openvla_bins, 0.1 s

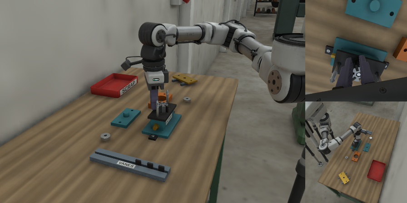R 5 9 799, 2 90 43, -13 -43 90, 15. Base. Camera 1316, -2 -90 -43

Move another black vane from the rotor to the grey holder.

128 128 128 128 128 128 0 128 128 128
